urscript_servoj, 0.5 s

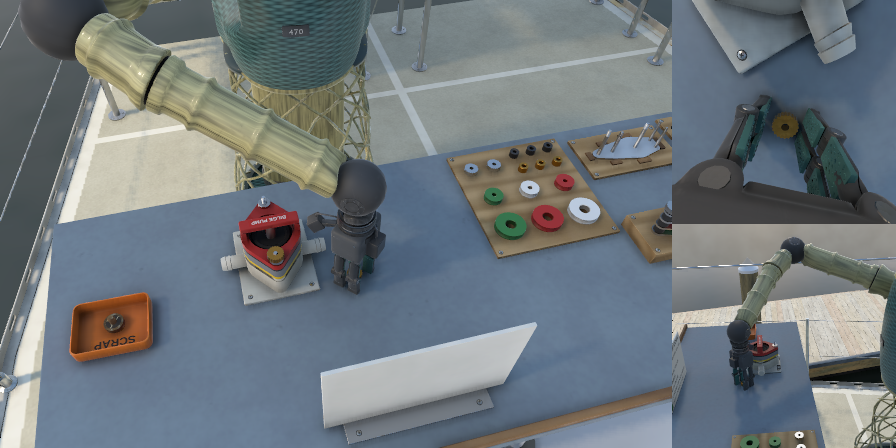R joints 110 15 59 94 109 64 17, 743 69 19, 0 0 -100, -80 60 -1, 41. Torso joints 597. Base. Camera 1305 -17 879, -62 6 -78, 10 100 0
servoj([1.9133, 0.2656, 1.0289, 1.6473, 1.8953, 1.1251, 0.2895])
rq_move(161)
set_torso([0.597])
set_base([0.000, 0.000, 0.0000])

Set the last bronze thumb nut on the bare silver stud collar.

servoj([1.9133, 0.2659, 1.0286, 1.6491, 1.8949, 1.1243, 0.2907])
rq_move(252)
set_base([0.000, 0.000, 0.0004])
